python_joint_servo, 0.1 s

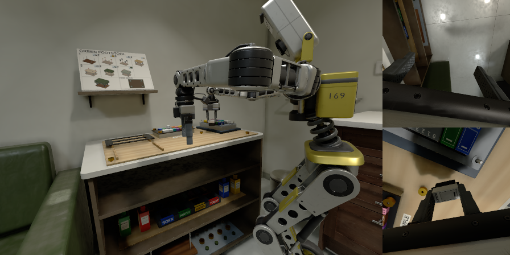R joints 81 31 -74 68 -101 98 116, 558 -215 902, 0 0 -100, -99 -15 0, 43. L joints 101 74 -97 107 -86 92 -107, 403 364 926, 0 0 -100, -65 76 0, 110. Torso joints 354. Base. Camera 68 889 1075, 51 -84 -18, -86 -51 -4
right.servo_j([1.421, 0.547, -1.285, 1.184, -1.768, 1.714, 2.022])
right.gripper.move(0.043)
left.servo_j([1.756, 1.290, -1.697, 1.863, -1.507, 1.606, -1.862])
left.gripper.move(0.110)
torso.move(0.354)
base.move(0.000, 0.000, 0.000)

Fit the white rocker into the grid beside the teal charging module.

right.servo_j([1.460, 0.581, -1.289, 1.191, -1.740, 1.742, 1.633])
right.gripper.move(0.033)
